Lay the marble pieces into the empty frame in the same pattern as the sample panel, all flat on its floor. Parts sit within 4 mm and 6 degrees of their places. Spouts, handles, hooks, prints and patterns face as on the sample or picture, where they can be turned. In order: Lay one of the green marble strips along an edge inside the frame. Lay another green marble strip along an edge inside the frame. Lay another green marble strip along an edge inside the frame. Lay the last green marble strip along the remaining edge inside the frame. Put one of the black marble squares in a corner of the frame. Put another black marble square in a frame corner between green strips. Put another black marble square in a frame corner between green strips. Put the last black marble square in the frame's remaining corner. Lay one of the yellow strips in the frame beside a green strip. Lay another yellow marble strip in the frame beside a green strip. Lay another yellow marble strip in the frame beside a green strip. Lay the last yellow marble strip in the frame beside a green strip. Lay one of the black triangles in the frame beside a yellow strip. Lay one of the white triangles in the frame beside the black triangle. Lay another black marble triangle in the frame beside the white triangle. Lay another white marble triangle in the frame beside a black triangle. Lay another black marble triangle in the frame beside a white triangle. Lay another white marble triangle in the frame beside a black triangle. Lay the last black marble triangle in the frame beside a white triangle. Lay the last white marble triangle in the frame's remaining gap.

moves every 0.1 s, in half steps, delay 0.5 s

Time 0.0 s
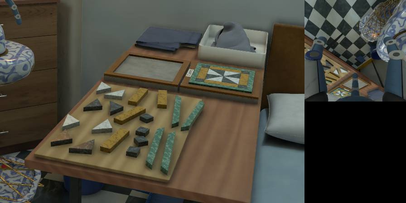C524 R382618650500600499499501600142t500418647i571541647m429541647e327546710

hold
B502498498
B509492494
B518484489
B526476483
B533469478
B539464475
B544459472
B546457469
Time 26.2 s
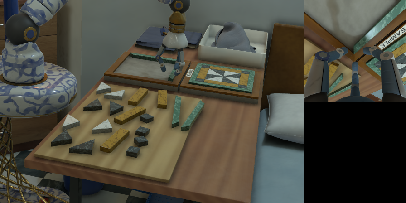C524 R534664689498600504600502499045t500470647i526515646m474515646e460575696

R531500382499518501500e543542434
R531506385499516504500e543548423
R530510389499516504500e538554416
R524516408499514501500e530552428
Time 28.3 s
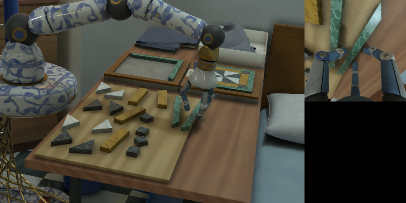C524 R550674624492600503594509466045t500470647i526515646m474515646e483600657

R500498500t500505497i495496496m505496496
R500484500t500509497i493495497m507495497
R497468503
R490452518
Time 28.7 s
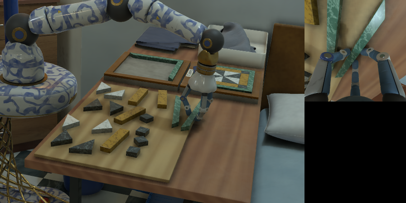C524 R550675624492600503594509466028t500478648i518512647m482511647e483600657

R479446538500498500500
R461458564
R448476588499498501500
R440488605500496503500e451440593
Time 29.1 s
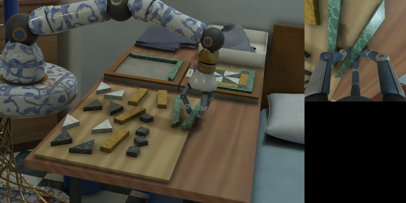C524 R550672624492600503594509466023t500478647i515511645m485511645e482599657

R436496612500496503500
R435498614500496503500
R432498614
R432500614500498503500
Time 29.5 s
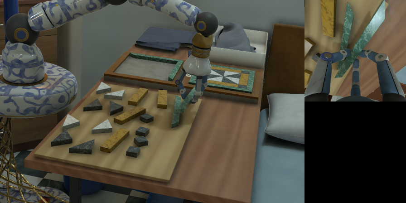C524 R542664637493600503594508467023t500478647i514511645m486511645e475585671

R434500615500496503500e434468559
R435498614e435474554
R435498614501496501500i497494498m503494498e434476546
R435498614
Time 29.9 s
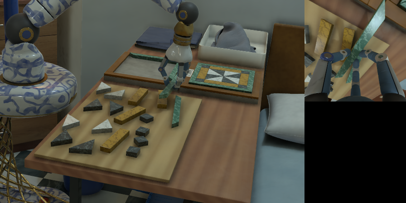C524 R528663662492600503595508470023t500478647i514511645m486511645e462573688

R435500614500496503500
R435500611500496503500i497496498m504496498
R435498611
R438498608501498501500e448496531
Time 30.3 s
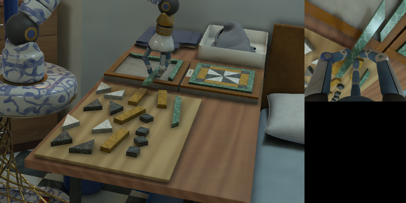C524 R516663684491600502596509472022t500478647i514511645m486511645e450568698

R442500601501496501500e453502531
R453504582
R468506557501498501500
R483510531
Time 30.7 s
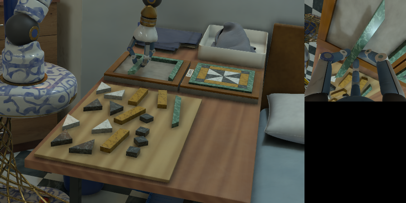C524 R499663713491600502596509475022t500478647i514511645m486511645e433563707

R494514513
R497514503
R500510500
hold
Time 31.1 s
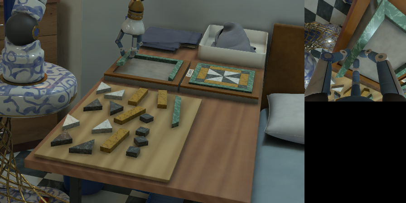C524 R489664731490600502597510477022t500478647i514511645m486511645e425564712

hold
hold
hold
hold
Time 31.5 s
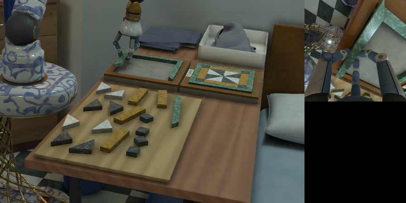C524 R488667733490599502597510477022t500478647i514511645m486511645e425565713

R496504499
R492508500501502499500
R492510500
R497510500
R503512500
R504512498t500506498m502496499
R501508499t500502499i499499499m501499499
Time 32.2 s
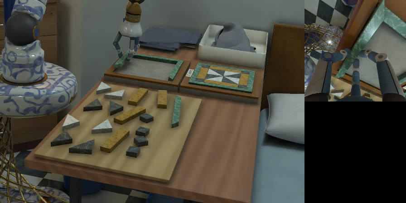C524 R488668733490599503597510477022t500478647i514511645m486511645e425565714

R500504500t500499500i501500500m499500500
R500504500t500499500i501501500m499501500
Rt500498500i502501500m498501500
Rt500498500i503501500m497501500
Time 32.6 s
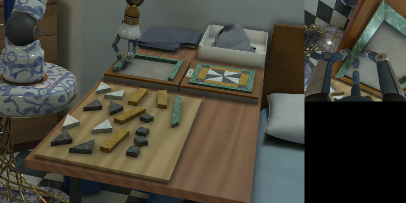C524 R487671733491600503597510477022t500478647i514511645m486511645e426566714

R500500500t500495499i506503500m494503500
Rt500494500i509503501m491503501
hold
Ri506501501m494501501
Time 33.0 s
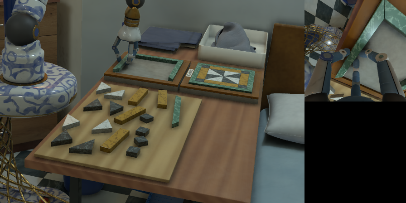C524 R487672733491600503597510476025t500476647i515512645m485512645e426566715

R500498500t500499500
R500490500
R501480496
R509470481m499500500
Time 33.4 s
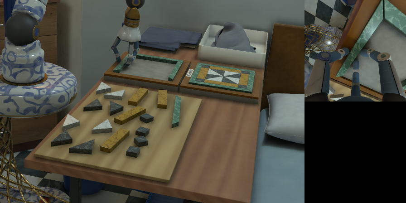C524 R487672733491600503597510476038t500471647i521514645m479514646e426566715

R518464462499498499500
R532472435
R543484410500496500500e530494476
R553494394500496500500
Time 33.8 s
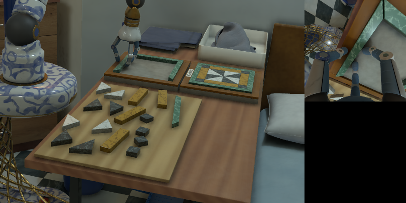C524 R487671732491600503597510477044t500470647i525515646m475515646e426565714

R554500387500496500500
R556500384500494500500
R559500381499494499500
R558500382499496499500
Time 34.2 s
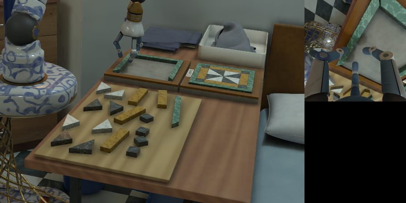C524 R493664722491600503597509478044t500470647i526515646m474515646e429562708

R556500384499496499500e561520466
R558500382499496499500e562526464
R558500382499496499500e563528457
R558498382499494499500
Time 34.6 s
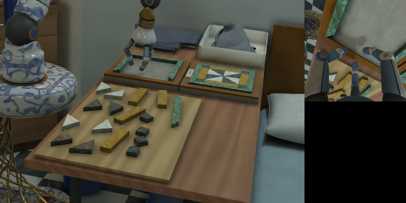C524 R505664696491600503598509482044t500470647i526515646m474515646e441563700

R556500384499494499500
R556506384499496499500
R554510390499496499500
R545516408
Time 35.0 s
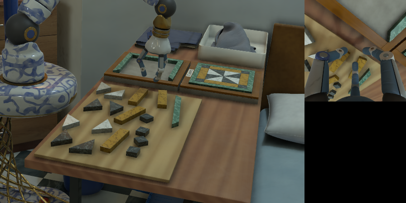C524 R518664670491600502598509485044t500470647i526515646m474515646e455568691

R533520430500498497500
R521520459500498497500
R509514481e511516494
R504506496
